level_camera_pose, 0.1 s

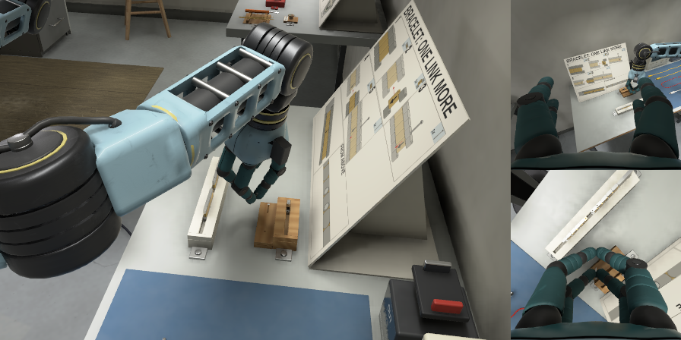R 1 448 559, -13 98 15, 76 0 65, 0, tips 19 -7 131, 19 7 131, -19 7 132, -19 -8 132. L -171 135 838, 89 30 -36, -41 15 -90, 112, tips 19 66 131, 19 -66 131, -19 -66 131, -19 66 131. Base. Camera 527, 2 60 80, 100 -3 0
R500612390487598515576500565000t500500500i500500500m500500500r500500500 L457534460589530464459515410112t500500500i500500500m500500500r500500500 B500500500

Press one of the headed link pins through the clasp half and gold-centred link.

R502613388498600502566500575000t500501500i500499499m500497500r500503500
